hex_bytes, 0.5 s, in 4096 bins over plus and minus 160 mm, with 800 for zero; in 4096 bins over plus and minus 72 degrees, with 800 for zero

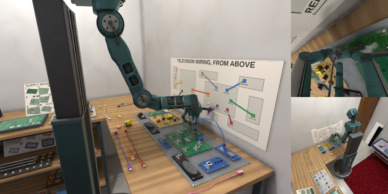R 274 444 902, 1 91 42, -62 33 -71, 31, tips 0 -28 152, 15 9 151, -23 13 152. Base. Camera 1294, -1 28 96, 100 5 0

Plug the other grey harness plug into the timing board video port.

90585F4D1800800800C5E80082880580D804809800800800800800800
